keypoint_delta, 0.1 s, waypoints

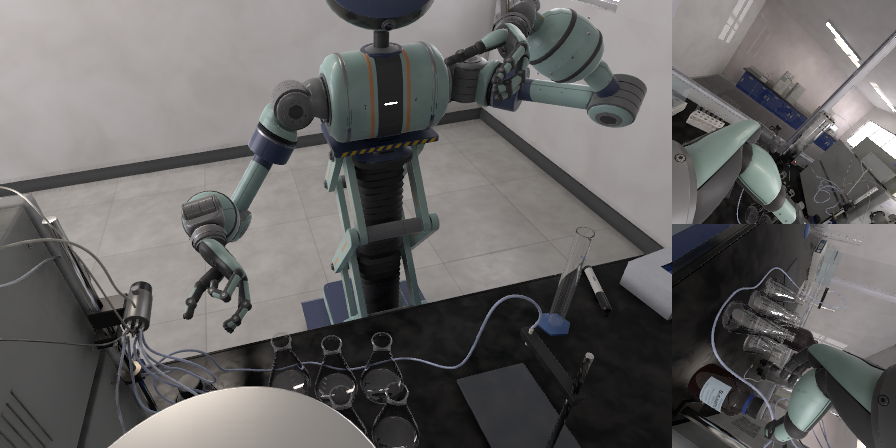R -253 585 529, -31 32 -89, 95 8 -30, 62, tips 15 8 125, 24 86 126, 6 85 125, -10 40 66. L 216 267 766, -85 28 -44, -47 -4 88, 96, tips 15 12 123, 21 -106 124, 4 -106 125, -13 -107 122. Camera 1594, -4 60 80, 100 6 0

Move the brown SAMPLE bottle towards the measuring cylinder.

R495485488523540501536528515t500500500i500500500m500500500r500500500 L499501500
